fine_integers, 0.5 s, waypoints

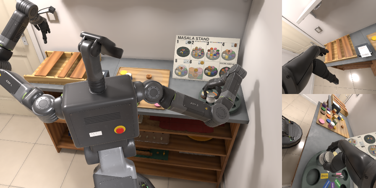R 197 -630 95, -1 1 -100, 66 75 0, 43, tips 15 17 124, 24 76 125, 6 76 125, -10 43 56, -22 42 51. L 492 242 466, 1 0 -100, -100 2 -1, 96, tips 15 12 123, 21 -106 124, 4 -106 125, -13 -107 122, -28 -104 102. Base. Camera -759 -54 1053, 74 -12 -66, -20 -98 -5
19657,-62963,9538,-11052,-29303,-71,4349,1466,1743,12435,2391,7565,12544,570,7620,12502,-1044,4275,5609,-2188,4179,5095,49249,24173,46592,-21969,22411,-67,9600,1507,1200,12308,2109,-10566,12423,398,-10620,12530,-1254,-10689,12155,-2813,-10438,10222,0,0,0

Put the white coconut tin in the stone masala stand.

19773,-62943,6327,-11064,-29306,-73,2883,1499,2957,12239,2313,6888,12447,574,7018,12342,-1067,4306,5593,-2124,4099,5114,49242,24141,46599,-21977,22418,-61,9600,1507,1199,12309,2109,-10566,12424,398,-10619,12530,-1253,-10689,12155,-2813,-10438,10221,-15,3,-1
